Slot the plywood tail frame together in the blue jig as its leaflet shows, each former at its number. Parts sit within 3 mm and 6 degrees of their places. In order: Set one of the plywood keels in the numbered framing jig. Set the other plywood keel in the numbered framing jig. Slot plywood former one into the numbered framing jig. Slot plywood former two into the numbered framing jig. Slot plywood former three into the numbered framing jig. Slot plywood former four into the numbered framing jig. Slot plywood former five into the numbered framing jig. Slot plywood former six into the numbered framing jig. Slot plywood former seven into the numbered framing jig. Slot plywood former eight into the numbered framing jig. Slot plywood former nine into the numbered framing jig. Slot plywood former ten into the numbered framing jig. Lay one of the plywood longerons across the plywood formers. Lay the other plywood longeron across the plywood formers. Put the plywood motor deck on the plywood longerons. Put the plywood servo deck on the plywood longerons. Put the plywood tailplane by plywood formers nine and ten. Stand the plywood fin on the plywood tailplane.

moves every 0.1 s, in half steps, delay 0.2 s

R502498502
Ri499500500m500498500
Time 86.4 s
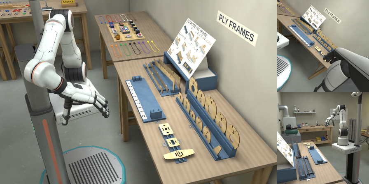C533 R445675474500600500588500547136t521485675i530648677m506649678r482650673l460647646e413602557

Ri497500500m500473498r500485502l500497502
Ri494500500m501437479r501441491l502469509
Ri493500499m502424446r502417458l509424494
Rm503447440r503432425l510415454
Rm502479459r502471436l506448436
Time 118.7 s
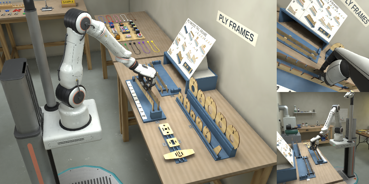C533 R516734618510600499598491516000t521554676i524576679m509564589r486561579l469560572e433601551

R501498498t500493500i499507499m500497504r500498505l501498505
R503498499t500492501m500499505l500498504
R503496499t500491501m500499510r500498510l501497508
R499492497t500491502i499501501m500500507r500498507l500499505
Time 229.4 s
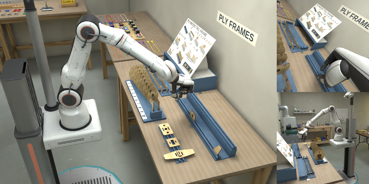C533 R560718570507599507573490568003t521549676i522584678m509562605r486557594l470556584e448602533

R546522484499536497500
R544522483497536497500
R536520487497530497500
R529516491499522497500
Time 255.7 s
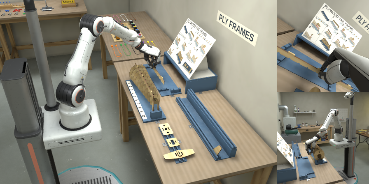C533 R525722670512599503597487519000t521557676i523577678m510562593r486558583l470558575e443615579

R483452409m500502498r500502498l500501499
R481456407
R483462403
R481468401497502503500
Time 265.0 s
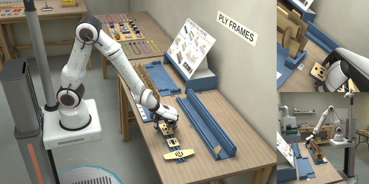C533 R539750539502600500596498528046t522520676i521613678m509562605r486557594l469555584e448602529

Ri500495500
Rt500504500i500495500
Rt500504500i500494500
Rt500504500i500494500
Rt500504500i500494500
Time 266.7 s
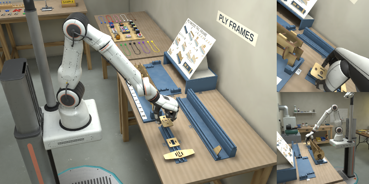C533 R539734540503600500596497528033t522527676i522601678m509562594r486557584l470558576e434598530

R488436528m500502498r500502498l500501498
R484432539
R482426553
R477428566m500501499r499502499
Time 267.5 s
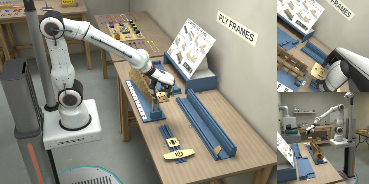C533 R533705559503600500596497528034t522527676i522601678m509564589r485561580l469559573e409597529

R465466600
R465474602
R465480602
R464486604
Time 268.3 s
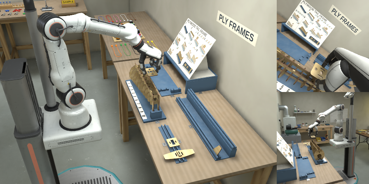C533 R518692603503600499596498528034t522527676i522601678m509564589r485561580l469559572e411597526

R465508602
R465514600
R465518600502500501500
R466528598
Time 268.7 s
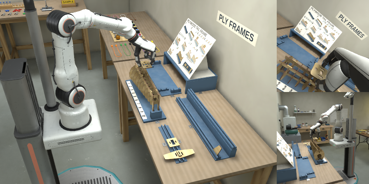C533 R511693627502600499596498528034t522527676i522601678m509564589r485561580l469559572e420597535

R467534595
R475542572
R484546545
R493540519
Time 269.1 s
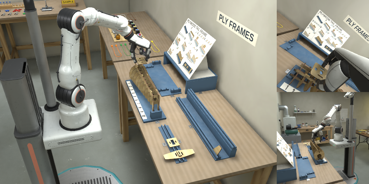C533 R504699649502600499596498527034t522527676i522601678m509564589r485561580l469559572e427599549

R497528503
R499516496
hold
hold
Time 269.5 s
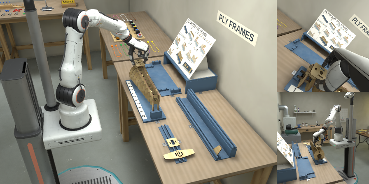C533 R501708656502600499596498527034t522527676i522601678m509564589r485561580l469559572e429602557

hold
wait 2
R499498496
hold
hold
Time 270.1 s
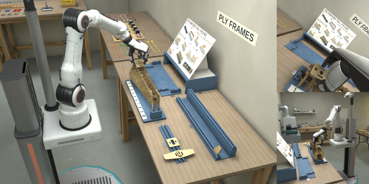C533 R502708656502600500596498528034t522527676i522601678m509564589r485561580l469559572e429602557

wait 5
R501498498
R503504497
R503510497499500502500
R503514499
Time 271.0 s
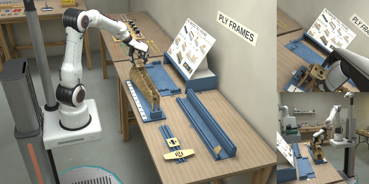C533 R502709655502600500596498528034t522527676i522601678m509564589r485561580l469559572e429602557

R501512498
R499508497
hold
hold
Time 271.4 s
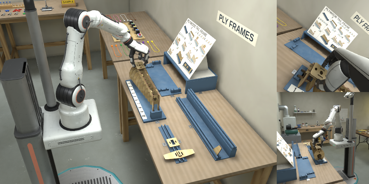C533 R502712655501600500596499528034t522527676i522601678m509564589r485561580l469559572e430602558

hold
R499502497
R499506497
R499508497
R501504498
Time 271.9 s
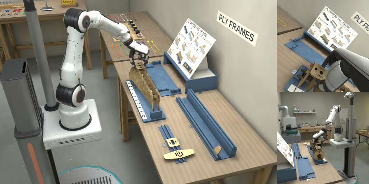C533 R502712655501600500596499528034t522527676i522601678m509564589r485561580l469559572e430602558

R499502497
R499502497
hold
hold
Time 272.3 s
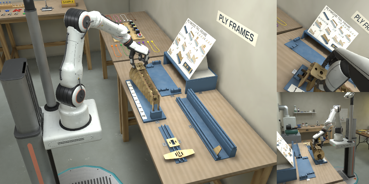C533 R502713655501600500596499528034t522527676i522601678m509564589r485561580l469559572e431602559

Rt500505500i500495500
Rt500501500i500500501
Rt500499500i500501500
Rt500498500i500501500
Rt500498500i500502499
Rt500497500i500503500
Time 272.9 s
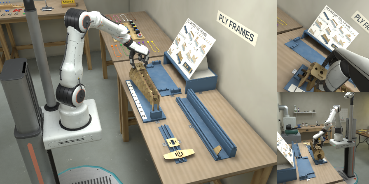C533 R502714655501600500596499528037t522526676i522603678m509564589r485561580l469559572e431602559

Rt500494500i500508500m500498506r500500504l501498503
Rt500496500i500508500m500497510r500499506l501497505
Rm500497511r501495507l501497508
Rm500500509r500498507
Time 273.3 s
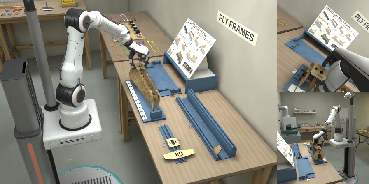C533 R502714655501600500596499528044t522521676i521609678m509563593r485560582l469558574e431602559

Rm500501506r500501505l500500504
Rr500501505l500500502
R499488497m500500502r500500503l501500503
R499472497l501500502
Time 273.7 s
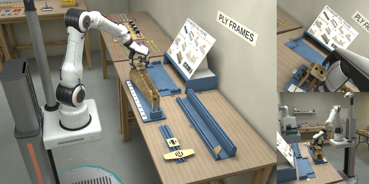C533 R502714655501600500596499528046t522520676i521613678m509562604r486558590l469556582e431602559

R501458490r500499501l501500502
R506450477r500499501
R514452452
R524462424
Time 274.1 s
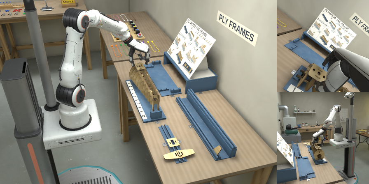C533 R503706653501600500596499528046t522520676i521613678m509562605r486557593l470556585e429601554

R531474403
R531482397
R531492397500500500500
R531498397
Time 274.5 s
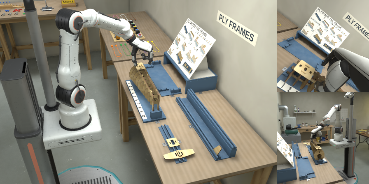C533 R508700637501600500596499528046t522520676i521613678m509562605r486557594l470556585e425598544

R532502395
R531502397
R533506397
R533510397
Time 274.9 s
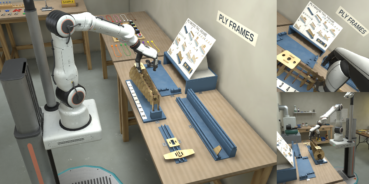C533 R515700615501600501596499528046t522520676i521613678m509562605r486557594l470556585e418597532

R531512397
R531512397
R533516397
R533518397
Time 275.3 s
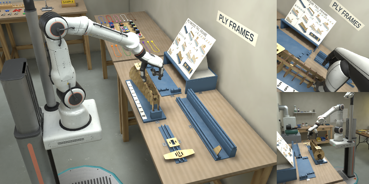C533 R523703590501600501596499528046t522520676i521613678m509562605r486557594l470556585e410597527

R531520398
R531522398
R533526399
R532528401
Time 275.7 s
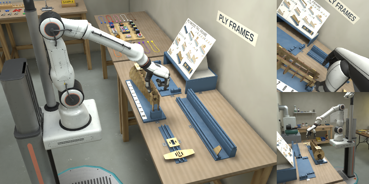C533 R529707570501600501596499528046t522520676i521613678m509562605r486557594l470556585e409597528

R530532400
R530534400
R529538402499498497500
R531542405
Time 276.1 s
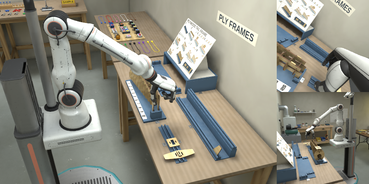C533 R536713549501600501596499528046t522520676i521613678m509562605r486557594l470556585e415597531

R529548409
R526554412
R524562417
R523570427
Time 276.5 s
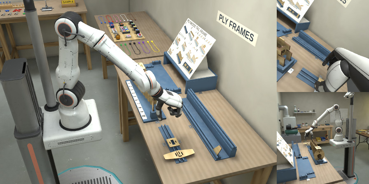C533 R543724526502600501596498528046t522520676i521613678m509562605r486557594l470556585e432598527

R518570447
R509564469
R502548488
R499534497
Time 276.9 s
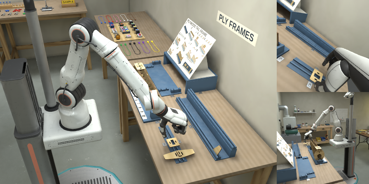C533 R547740513501600501596498528046t522520676i521613678m509562605r486557594l470556585e447603521

R499518502
hold
R499500502498500499500
R497498501
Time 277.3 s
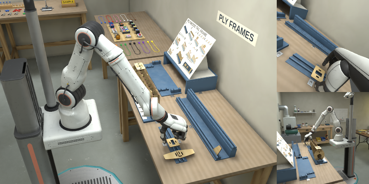C533 R547745512502600501596498528046t522520676i521613678m509562605r486557594l470556585e450604519

R497498501
R499504502
R501516504
R499522502
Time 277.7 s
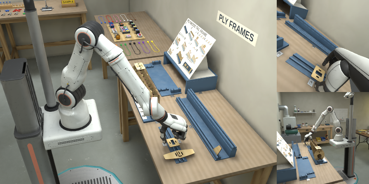C533 R547745513502600500596498528046t522520676i521613678m509562605r486557594l470556585e450604520

R497520501
R498512499501502498500
hold
R500500500
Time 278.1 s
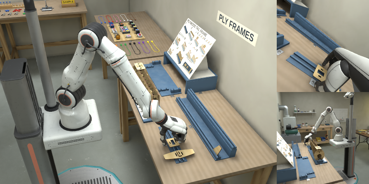C533 R547749513502600500596498528046t522520676i521613678m509562605r486557594l470556585e453605519

hold
hold
Rt500506500i500495500
hold
Ri500495500
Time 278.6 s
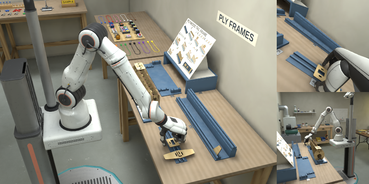C533 R547750513502600500596498528046t522520676i521613678m509562605r486557594l470556585e454606518

Rt500504500i500495500
Rt500504500
Rt500504500i500496500
Rt500504500i500496500
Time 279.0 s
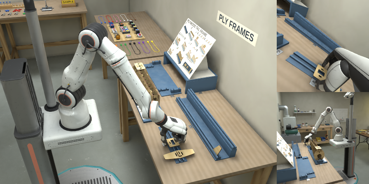C533 R547750513502600500596498528037t522526676i522607678m509562605r486557594l470556585e454606518

Rt500499500i499500500
Rt500503500i500497500m500500499r500500499l500500499
Rt501507499i501494499m500500496r500501496l500500497
Rt500510498i501491498m500499495r500500496l501500496
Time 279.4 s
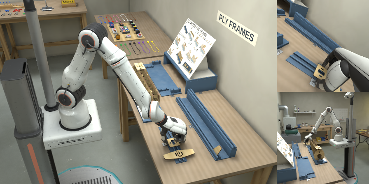C533 R547750513502600500596498528033t522528677i521604678m509562605r486557594l470556585e454606518

Rm500500495r500500496l501501496
R497482501t501510499i501490499m500500495r500500496l501501496
R496456505t501510499m500500496r500500496l501501497
R492432516m500500496r500501496l500501497
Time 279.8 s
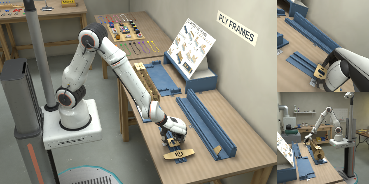C533 R547749513502600500596498528031t521530676i521603678m509562599r486557588l470557579e453605519

R486418535m500500496r500501496l500501497
R480416552m500500496r499501496l500501497
R475422566m500500496r499501496l500501497
R473430578
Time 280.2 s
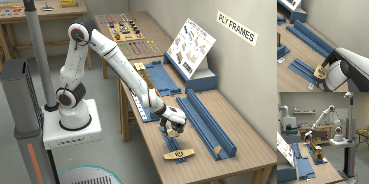C533 R545732520503600500596497527030t522530677i522603678m509562593r486558583l470558575e438600525

R471440583m500502498r500502498l500501498
R470446587
R467452588
R469456591m500501499r499502499
